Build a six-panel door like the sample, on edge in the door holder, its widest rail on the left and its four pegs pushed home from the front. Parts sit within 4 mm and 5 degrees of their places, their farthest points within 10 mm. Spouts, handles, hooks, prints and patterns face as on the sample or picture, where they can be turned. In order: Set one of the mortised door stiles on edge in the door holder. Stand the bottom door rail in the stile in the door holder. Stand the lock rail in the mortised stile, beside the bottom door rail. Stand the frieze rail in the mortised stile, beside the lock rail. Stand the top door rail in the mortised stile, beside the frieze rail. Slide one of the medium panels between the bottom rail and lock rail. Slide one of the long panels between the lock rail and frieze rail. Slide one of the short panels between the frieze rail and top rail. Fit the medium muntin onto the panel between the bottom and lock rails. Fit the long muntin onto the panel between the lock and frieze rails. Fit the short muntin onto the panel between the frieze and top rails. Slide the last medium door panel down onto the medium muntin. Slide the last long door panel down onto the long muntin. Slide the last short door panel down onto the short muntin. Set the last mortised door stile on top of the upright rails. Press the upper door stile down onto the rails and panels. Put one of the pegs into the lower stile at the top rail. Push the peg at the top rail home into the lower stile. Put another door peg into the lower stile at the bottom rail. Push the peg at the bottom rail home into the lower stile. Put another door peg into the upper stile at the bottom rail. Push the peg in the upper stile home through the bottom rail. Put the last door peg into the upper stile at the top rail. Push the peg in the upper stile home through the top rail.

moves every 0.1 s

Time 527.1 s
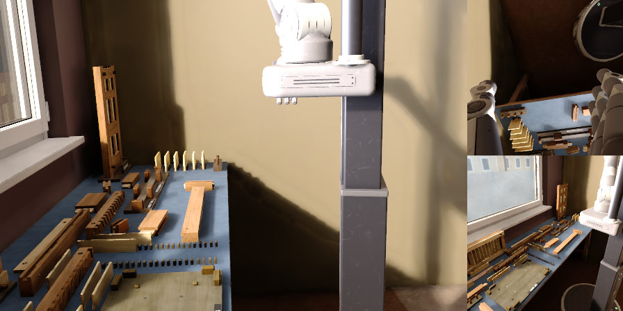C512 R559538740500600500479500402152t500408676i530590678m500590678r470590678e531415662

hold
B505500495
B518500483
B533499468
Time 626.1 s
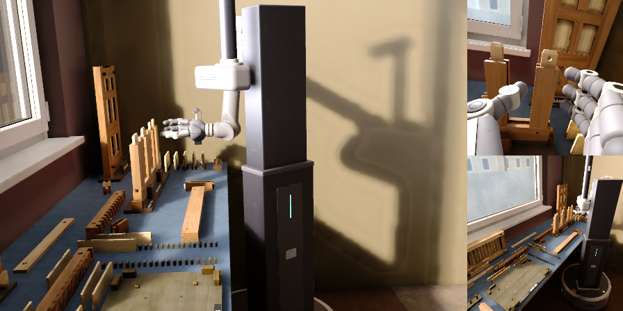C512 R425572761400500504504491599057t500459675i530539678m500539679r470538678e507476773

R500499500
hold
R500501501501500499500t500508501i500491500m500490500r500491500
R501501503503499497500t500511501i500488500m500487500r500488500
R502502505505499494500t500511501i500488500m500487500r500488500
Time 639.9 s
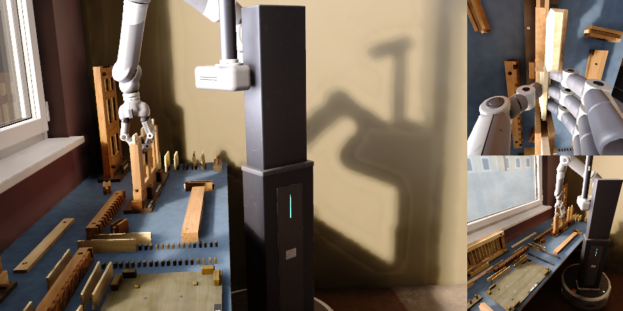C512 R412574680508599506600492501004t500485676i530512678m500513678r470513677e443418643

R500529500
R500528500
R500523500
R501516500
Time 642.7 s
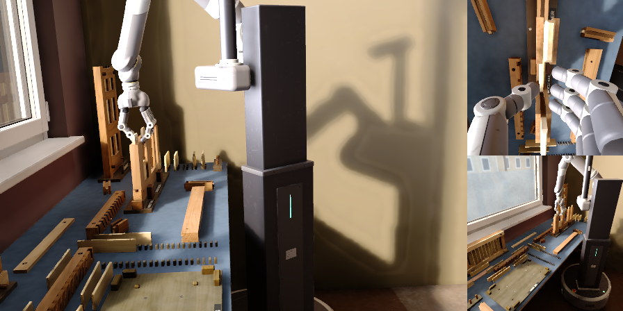C512 R412561680507600506600493501017t500479676i530519679m500519678r470519678e451410642

R500463501
R500470500
R500480500
R500489501
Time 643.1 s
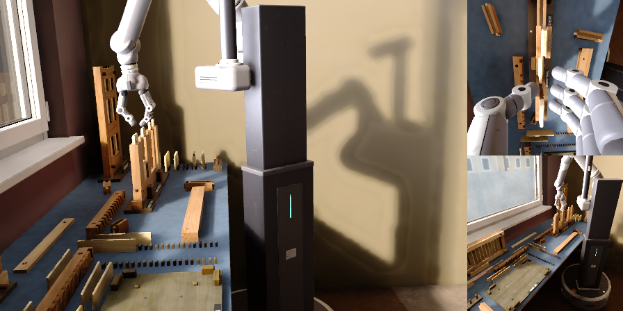C512 R412547680507600506600493501017t500479676i530519679m500519678r470519678e460402642

hold
hold
R500500500
hold
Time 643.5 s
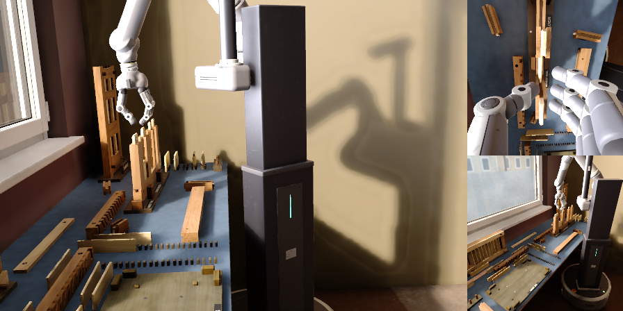C512 R412546680508600506600492501017t500479676i530519679m500519678r470519678e461402642

R499498503500501500500t500499500i500501499m500502500r500502500
R498496508500504501500
R497492514500508503500
R495488521500512504500t500499500i500501500
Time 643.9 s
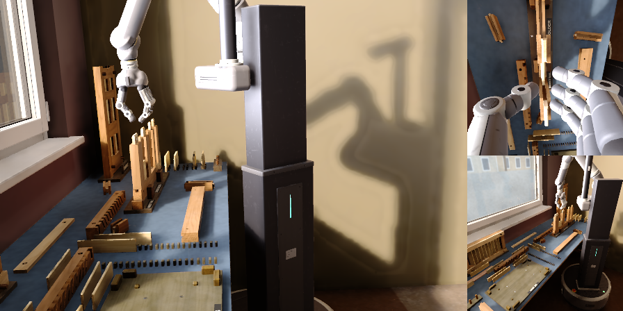C512 R411544684505600505600495492020t500478676i530520678m500521678r470520678e461401643

R494485526500515504500
R493483529501516505500
R493483531501517505500
R495485530500518505500
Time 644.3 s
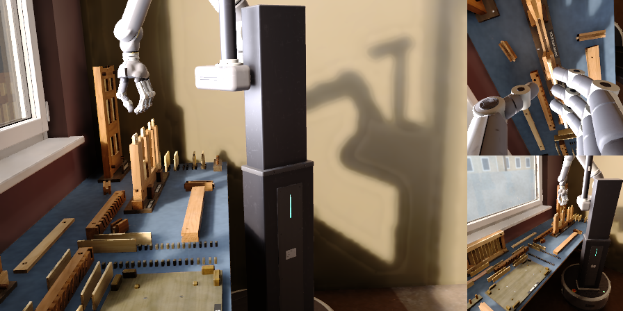C512 R407536697500600505594502467020t500477676i530520678m500521678r470520678e462398648

R495487530500518505500
R495488530500518504500
R496490530500518503500
R498491530500517503500
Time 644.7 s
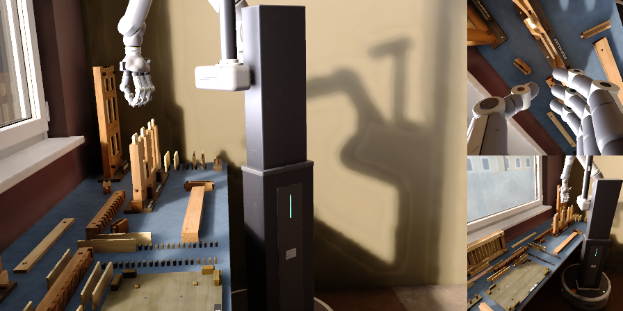C512 R405531711495600505581507441020t500477676i530520678m500521678r470520678e460398653

R498492530501517503500
R499494529500518503500
R500496530500518503500
R500497530500518503500
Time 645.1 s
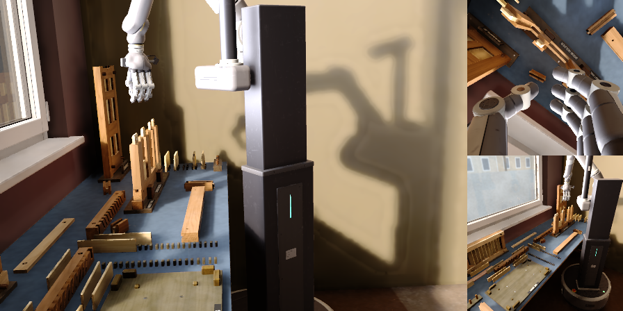C512 R404529724492599507561510421020t500477676i530520678m500521678r470520678e457399657

R501497529499518503500
R502498529499518503500
R502499530499518502500
R501500529499518502500
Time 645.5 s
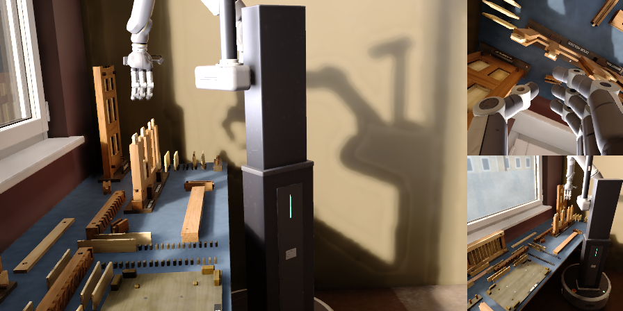C512 R404528737491599507536510407020t500477676i530520678m500521678r470520678e452402662

R501501529499517502500
R503502529499517502500
R503503529499518502500
R504505528499518502500
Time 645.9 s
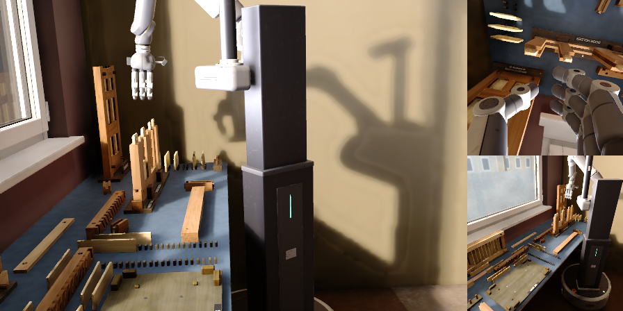C512 R404529751490599508509509401020t500477676i530520678m500521678r470520678e447406669

R503505528499518502500
R503506528498518502500
R503507527498518502500
R504509527499518502500
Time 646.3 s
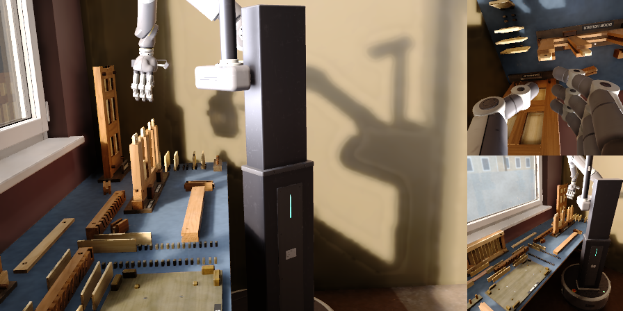C512 R406533763490599508480506402020t500477676i530520678m500521678r470520678e441411677

R505510526499517501500
R504511525498517502500
R504513526498518502500
R505514526498518501500
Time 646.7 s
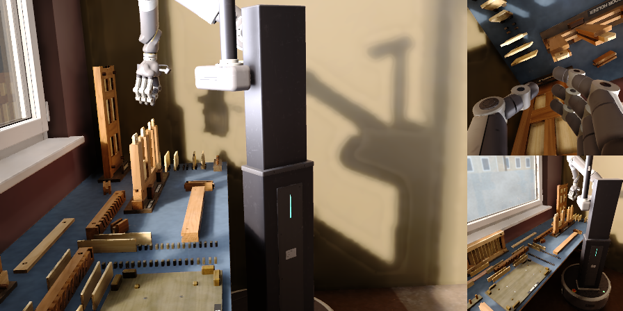C512 R407538775490599507454502411020t500477676i530520678m500521678r470520678e437418686

R505515524497518501500
R504516524497518502500
R505517524498517502500
R505519523498517501500
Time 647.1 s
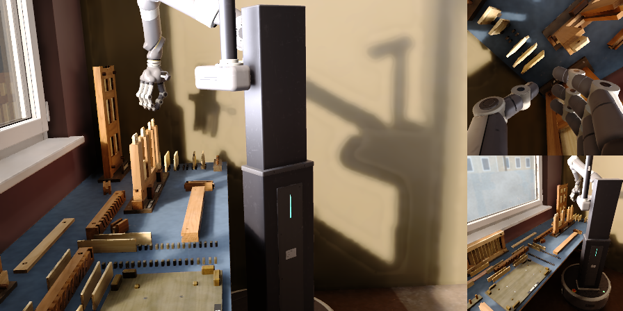C512 R409546786490599506431497427020t500477676i530520678m500521678r470520678e434426697

R505521522498518501500
R505523521497518501500
R506526521497518501500
R506528520497518501500
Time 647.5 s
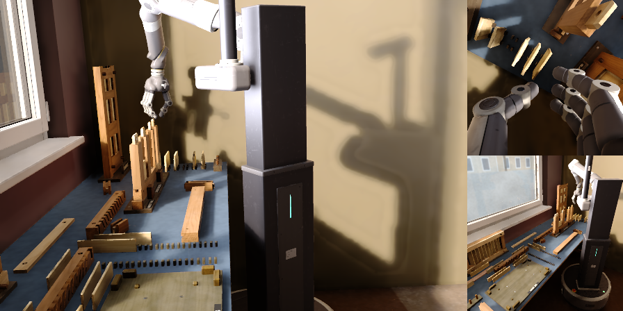C512 R411557795491600503414494450020t500477676i530520678m500521678r470520678e432436708

R505531517497517501500
R506534515497517500500
R506539512496518500500
R507543510496517500500
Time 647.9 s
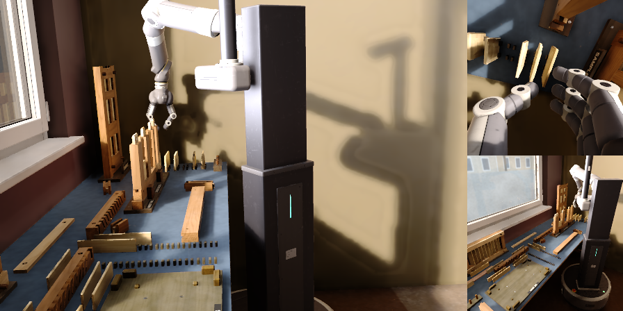C512 R413573802492600499403492476020t500477676i530520678m500521678r470521678e432449719

R508545507496516499500
R507543505496515499500
R505536502496512499500
R504525501498508500500
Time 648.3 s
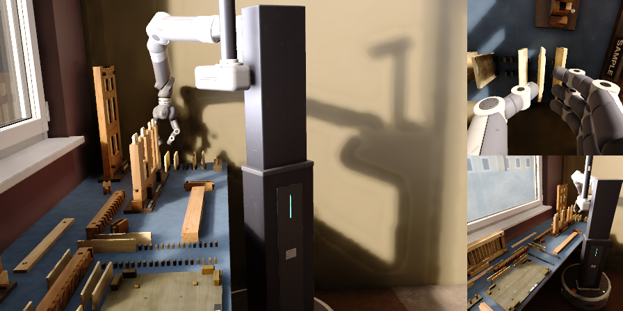C512 R416591803494600494400494497020t500477676i530520678m500521678r470521678e433464727

R503514500499504500500
R501505499
hold
hold
hold
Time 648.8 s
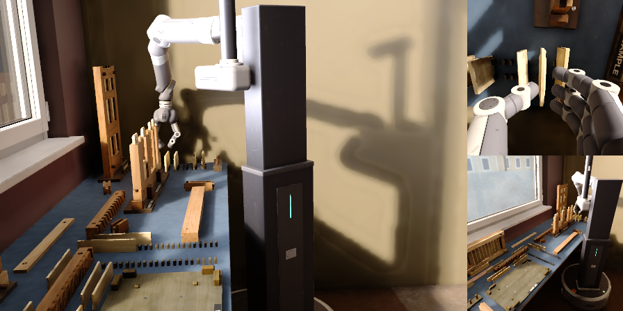C512 R416593803494600494400494499020t500477676i530520678m500521678r470521678e434467729

hold
R501506500t500502500i500498500m500497500r500498500
R502513499t500503499i500499500m500498499r500499500
R502516499t500502500i500498500m500498500r500498500
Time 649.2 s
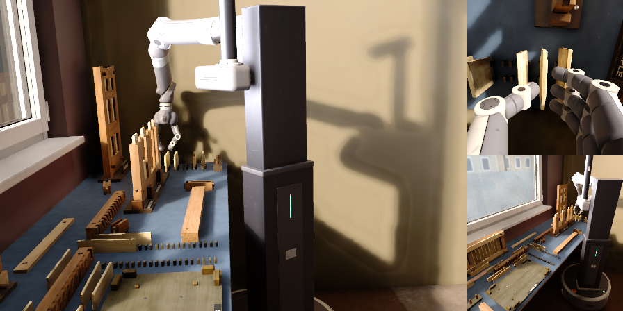C512 R417597803494600494400494499017t500479675i530519678m500519678r470519678e434468729

R501516500501499501500t500503499m500498500r500499500
R500515500t500501500m500499500
R500514499t500503499i500499500m500498500r500499500
R500513500t500499500i500501500m500501500r500501500
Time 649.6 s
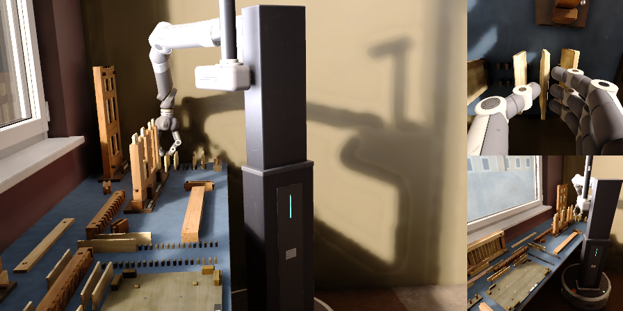C512 R417604803493600494400493498014t500481675i530518678m500517678r470518678e434473730

R500510500t500503500i500499500m500498500r500499500
Rt500499501i500500501m500501500
hold
R500500500m500501500r500500501
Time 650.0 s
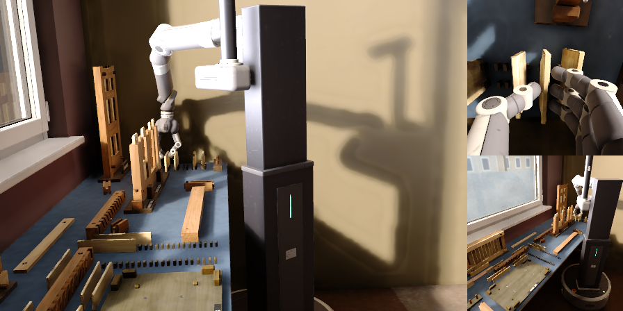C512 R417606803493600495400493498014t500481676i530518679m500518678r470518678e435475731

hold
Ri500500499
hold
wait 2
Rt500505500i500496500m500495500r500494500
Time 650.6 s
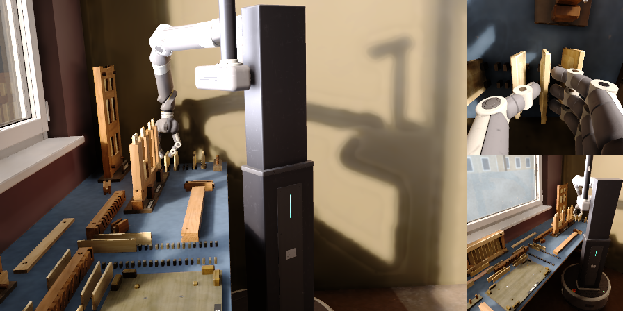C512 R417606803493600495400493498015t500480676i530518678m500518678r470518678e435475731

hold
Rt500505500i500496500
Rt500505500i500496500m500495500r500494499
Rt500499500i500496500m500495500r500499499
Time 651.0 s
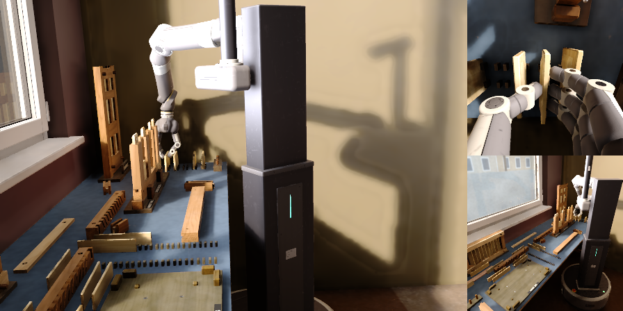C512 R417606803493600495400493498006t500484676i530514678m500514678r470513679e435475731

Rt500499500i500495500m500500499
Rt500505498i500499500m500499499r500497499
Rt500511496i500499499m500497499r500494499
Rt500515494i500497498m500494498r500493498
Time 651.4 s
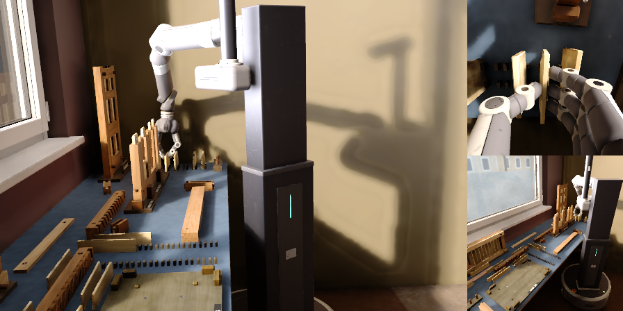C512 R417606803493600495400493498006t500484676i530513678m500513678r470512678e435475731

hold
Ri500495498m500493497r500492497
Rt500512495
hold
hold
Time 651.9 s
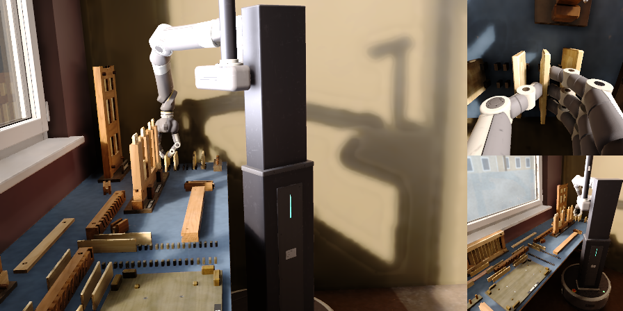C512 R417606803493600495400493498004t500485676i530513678m500512678r470512678e435475731

R500492500
R500483499
R501471497
R503462495
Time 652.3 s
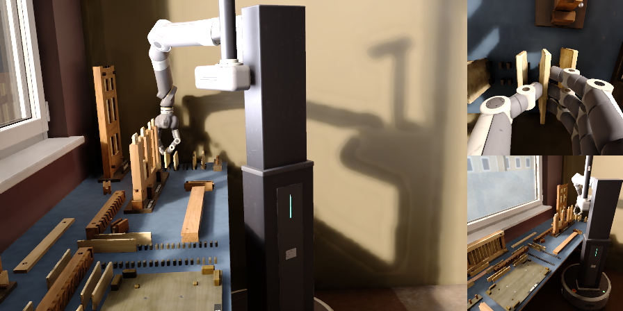C512 R417598802493600495400493498004t500485676i530513678m500512678r470512678e434469729

R506456491e493465482
R509454486e494462480
R509453483
R509453484
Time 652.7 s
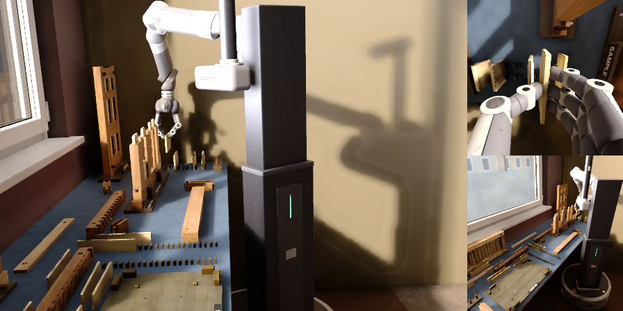C512 R421578797492600495400492498004t500485676i530513678m500512678r470512678e432452720

R509454484
R509454483
R509454481
R508455478
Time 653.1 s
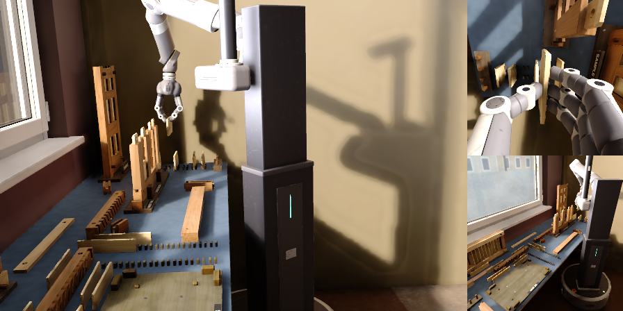C512 R425558789492600495400492498004t500485676i530513678m500512678r470512678e434434710

R507457476
R505458473
R504460470
R503461468
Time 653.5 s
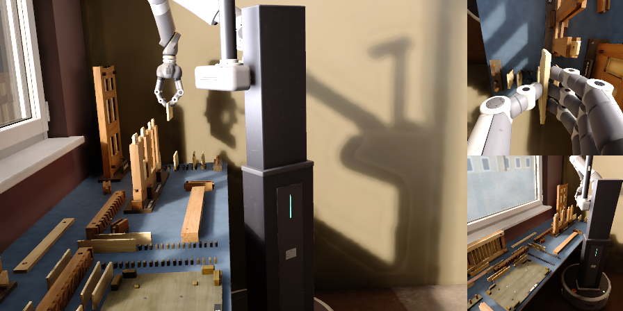C512 R428539777492600495400492498004t500485676i530513678m500512678r470512678e439418697

R501463466e512473463
R500466464e514475461
R497472460e517476461
R495478456e518479461
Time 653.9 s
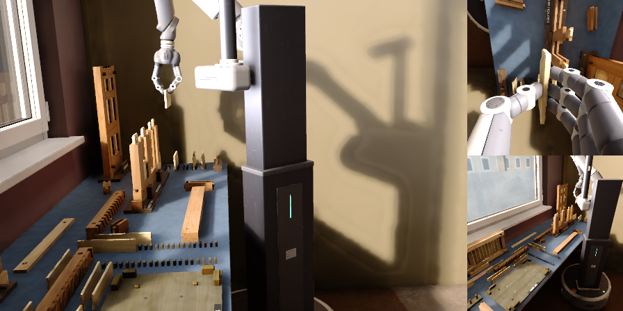C512 R428524761492600495400492498004t500485676i530513678m500512678r470512678e447406680

R492485454e517483461
R488492453e516487463
R484500454500500499500e513492467
R481507456
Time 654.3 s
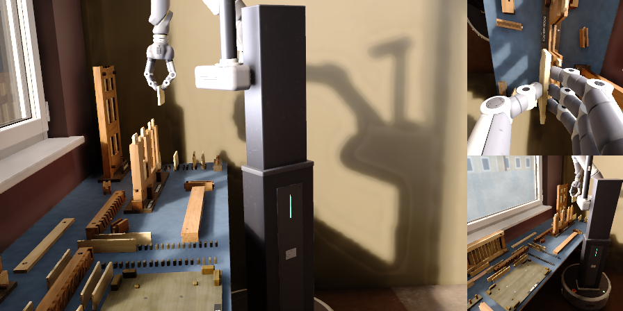C512 R424521740493600495400493498004t500485676i530513678m500512678r470512678e455400663

R477514458
R475519462
R478522470
R483523477
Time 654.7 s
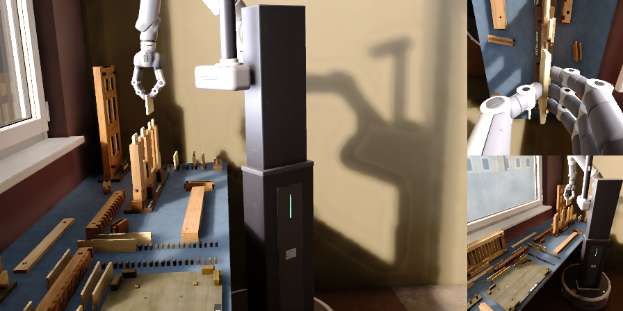C512 R414529723494600496400494498004t500485676i530513678m500512678r470512678e454403653

R490520487
R496516496
R499508500
hold
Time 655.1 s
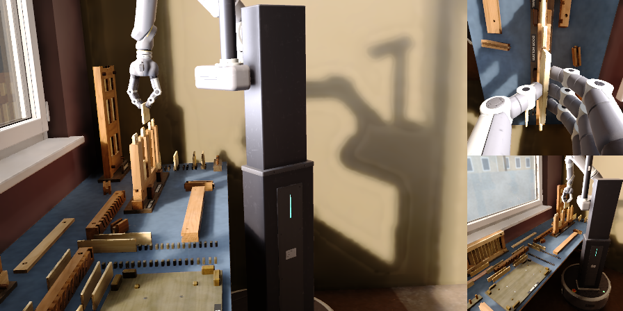C512 R411536719493600495400493498004t500485676i530513678m500512678r470512678e450406652

hold
hold
hold
hold
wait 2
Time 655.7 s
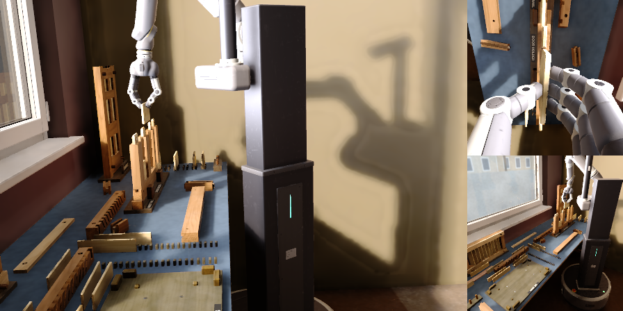C512 R412536719493600495400493498004t500485676i530513678m500512678r470512678e450406652

R500506501500498500500t500511496r500492497
R500512500500497501500
R500515500
R500515500
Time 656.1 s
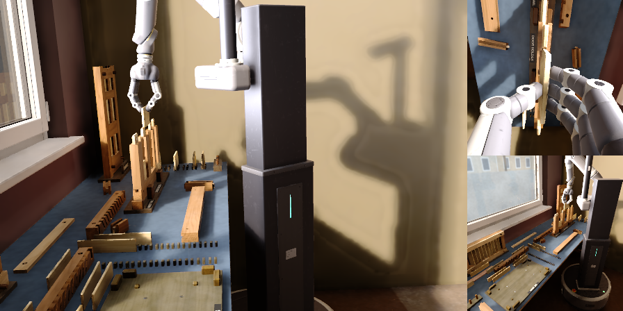C512 R411540719493600495400492496004t500485676i530513678m500512678r470511678e448408654

R500515500
R500516500
R500515500
R501515500
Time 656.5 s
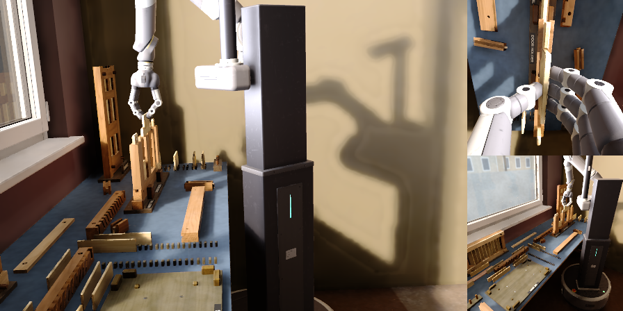C512 R411547719493600495400492496004t500485676i530513678m500512678r470511678e444412655

R500520500
R500526500
R500529500
R500529500e485520506
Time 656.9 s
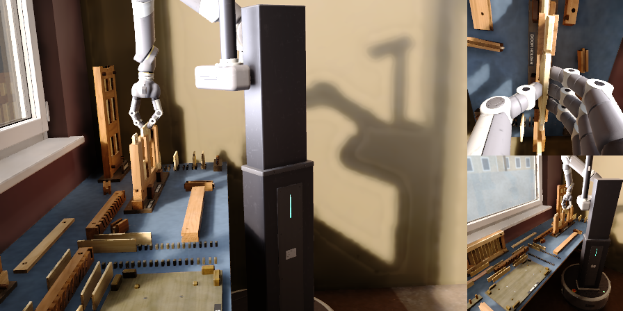C512 R411559719493600495400493496004t500485676i530513678m500512678r470511678e438418658

R501529500e485522506
R501530500e486521507
R500530500e487521508
R500529500e487521508
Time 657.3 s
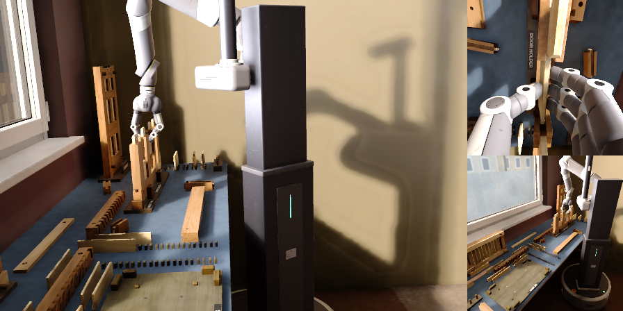C512 R411572719493600495400493496004t500485676i530513678m500512678r470511678e431428661

R500529499e488521508
R501528500e489521508
R500522501e492518506
R500516500e494514504
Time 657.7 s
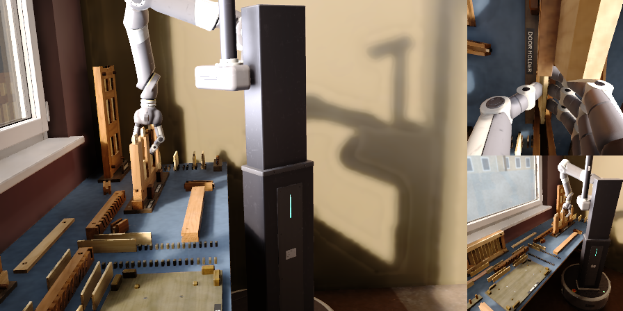C512 R411585719493600495400493496004t500485676i530513678m500512678r470511678e426437664

R501511499
R501507500
R500503500
hold
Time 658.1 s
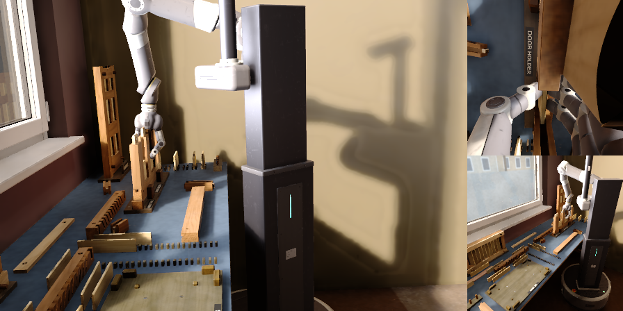C512 R411588719493600495400492496004t500485676i530513678m500512678r470511678e425440664

R500500500
hold
Rt500508497i500496498m500495498r500494497
Rt500503499i500499499m500498499r500498499
Rt500499500i500501500m500501500r500501500
Rt500498500i500502500m500502500r500502500
Rt500497500i500503500m500503500r500503500
Rt500496500i500504500m500504500r500504500
Rt500495500i500504500m500505500r500506500
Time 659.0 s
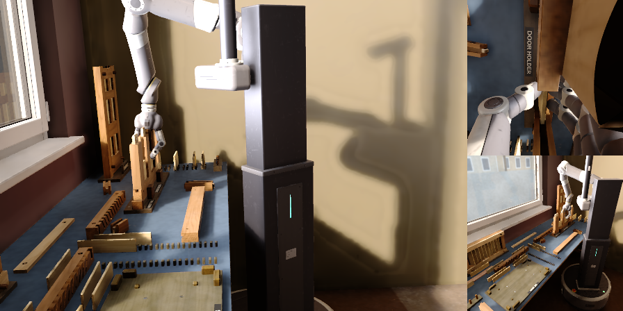C512 R411588719493600495400492496011t500482676i530517678m500516678r470515678e425440664

Rt500497500i500502500m500503500
Rr500503500
hold
hold
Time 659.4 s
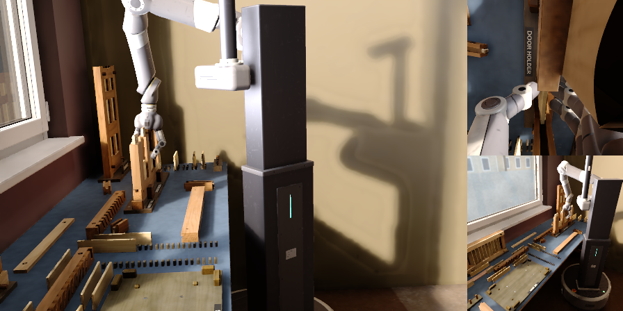C512 R411588719492600495400492496016t500479676i530519678m500519678r470519678e425440664

R500493500
R500485500
R501476500
R501468500e512477492
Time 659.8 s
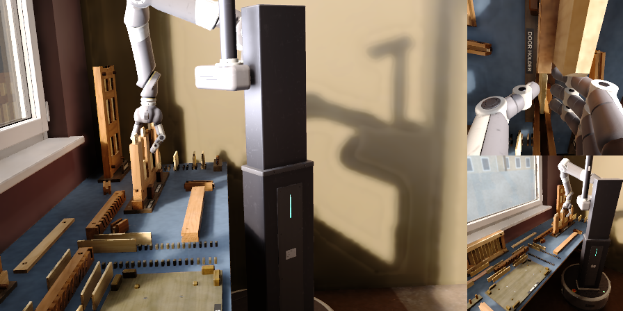C512 R411580719492600495400492496016t500479676i530519678m500519678r470519678e427435663

R500460500e516472489
R500456500e519469489
R501455500e521469490
R500455500e521471490
